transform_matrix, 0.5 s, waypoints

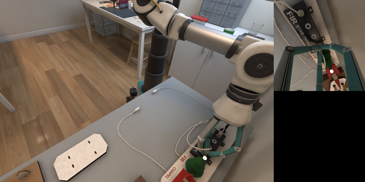R 733 -79 57, 21 -9 -97, 88 -42 23, 6, tips 0 -7 198, 8 5 199, -9 6 199. Base. Camera 853 -349 473, -70 17 -70, 19 98 5
matrix: 0.431 0.878 0.209 0.733 0.902 -0.420 -0.094 -0.079 0.005 0.230 -0.973 0.057; gripper: 0.006; thumb: 0.000 -0.007 0.198; index: 0.008 0.005 0.199; middle: -0.009 0.006 0.199
base: 0.000 0.000 0.000

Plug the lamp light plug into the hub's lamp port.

matrix: 0.431 0.879 0.204 0.731 0.902 -0.421 -0.094 -0.078 0.003 0.225 -0.974 0.047; gripper: 0.008; thumb: 0.000 0.007 0.193; index: -0.010 -0.006 0.191; middle: 0.012 -0.007 0.190
